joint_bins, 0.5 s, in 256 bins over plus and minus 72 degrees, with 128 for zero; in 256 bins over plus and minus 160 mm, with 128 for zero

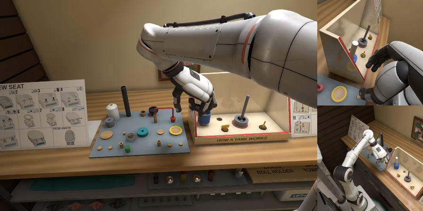R joints -31 -4 101 -71 117 91, 487 103 183, 20 7 -98, -8 -99 -8, 62, tips 21 25 177, 34 108 179, 9 108 178, -14 57 94, -30 56 85. Torso joints 357. Base. Camera -14 215 531, 84 1 -54, -2 -100 -5

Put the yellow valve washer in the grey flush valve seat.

128 159 102 124 159 137 117 128 128 128 128 128 128 128 128 128 128 128 128 128 128 128 128 128 128 128
